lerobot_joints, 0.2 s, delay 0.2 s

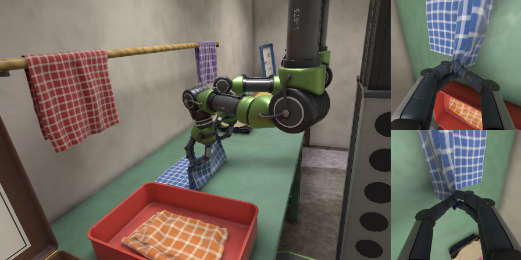R joints -19 -8 103 5 -107 19, 431 -115 126, 45 0 -89, 89 0 45, 0, tips 0 -7 146, 12 5 146, -12 7 146. L joints -20 -8 102 4 -107 21, 431 109 126, 45 0 -89, -89 0 -45, 0, tips 0 10 145, 12 -1 146, -12 -1 145. Torso joints 782. Base. Camera 12 793 521, 48 -81 -33, -88 -47 -10
{"right_j1.pos": -18.7, "right_j2.pos": -7.9, "right_j3.pos": 102.6, "right_j4.pos": 4.6, "right_j5.pos": -107.3, "right_j6.pos": 19.4, "right_grip.pos": 0, "right_thumb_x.pos": 0.0, "right_thumb_y.pos": -7.1, "right_thumb_z.pos": 145.8, "right_index_x.pos": 11.5, "right_index_y.pos": 4.6, "right_index_z.pos": 145.7, "right_middle_x.pos": -11.5, "right_middle_y.pos": 6.8, "right_middle_z.pos": 146.3, "left_j1.pos": -19.8, "left_j2.pos": -7.6, "left_j3.pos": 102.4, "left_j4.pos": 4.4, "left_j5.pos": -107.2, "left_j6.pos": 20.6, "left_grip.pos": 0, "left_thumb_x.pos": 0.0, "left_thumb_y.pos": 10.3, "left_thumb_z.pos": 144.7, "left_index_x.pos": 11.5, "left_index_y.pos": -0.7, "left_index_z.pos": 146.0, "left_middle_x.pos": -11.5, "left_middle_y.pos": -0.6, "left_middle_z.pos": 144.8, "t1.pos": 781.8, "forward.pos": 0.0, "left.pos": 0.0, "turn_left.pos": 0.0}

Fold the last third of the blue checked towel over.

{"right_j1.pos": -16.3, "right_j2.pos": -0.9, "right_j3.pos": 96.0, "right_j4.pos": 4.2, "right_j5.pos": -107.6, "right_j6.pos": 17.6, "right_grip.pos": 0, "right_thumb_x.pos": 0.0, "right_thumb_y.pos": 25.0, "right_thumb_z.pos": 124.6, "right_index_x.pos": 11.5, "right_index_y.pos": -18.1, "right_index_z.pos": 132.9, "right_middle_x.pos": -11.5, "right_middle_y.pos": -17.0, "right_middle_z.pos": 133.5, "left_j1.pos": -17.5, "left_j2.pos": -0.8, "left_j3.pos": 95.8, "left_j4.pos": 3.8, "left_j5.pos": -107.3, "left_j6.pos": 18.2, "left_grip.pos": 0, "left_thumb_x.pos": 0.0, "left_thumb_y.pos": -19.4, "left_thumb_z.pos": 126.4, "left_index_x.pos": 11.5, "left_index_y.pos": 22.5, "left_index_z.pos": 132.0, "left_middle_x.pos": -11.5, "left_middle_y.pos": 19.6, "left_middle_z.pos": 132.6, "t1.pos": 781.8, "forward.pos": 0.0, "left.pos": 0.0, "turn_left.pos": 0.0}
